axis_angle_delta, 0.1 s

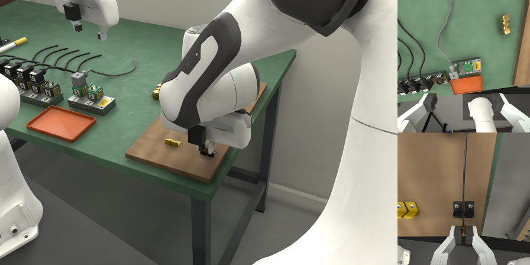R 404 69 55, 0 0 -100, 20 -98 0, 6. L 467 485 208, 0 0 -100, 0 -100 0, 80. Camera -164 -339 635, 63 47 -61, 59 -81 -1

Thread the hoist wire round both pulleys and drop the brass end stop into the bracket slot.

right position: -0.1 -0.1 -0.9; gripper: 0.0
left position: 0.0 0.0 0.0
